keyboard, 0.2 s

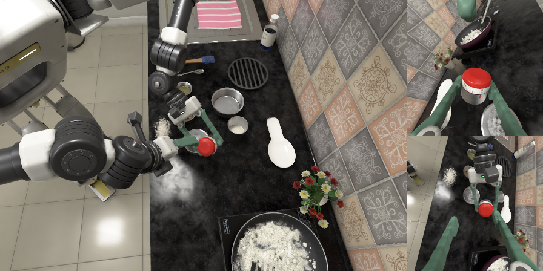R -55 633 274, 32 83 45, 78 -50 38, 87. L 36 733 337, 58 51 -63, -77 61 -21, 58. Camera 1761, 2 89 45, 100 -2 0

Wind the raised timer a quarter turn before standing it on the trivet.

R> d30 f17 w3 i5 e2 l2 L> x9
